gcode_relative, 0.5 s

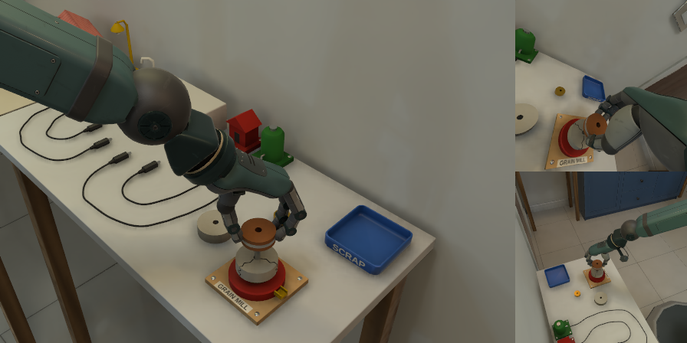R 639 0 104, 0 0 -100, 100 -3 0, 37, tips 15 21 124, 24 74 125, 6 74 125. Base. Camera 510 -467 577, 21 76 -61, 97 -25 2

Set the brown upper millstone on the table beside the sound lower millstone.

G91 G1 X-5.8 Y3.8 Z1.1 A-0.1 B0.0 C0.2 S23.8
M100 (thumb) -1.2 -14.6 5.3
M100 (index) 0.8 7.6 2.2
M100 (middle) 0.6 7.8 2.6
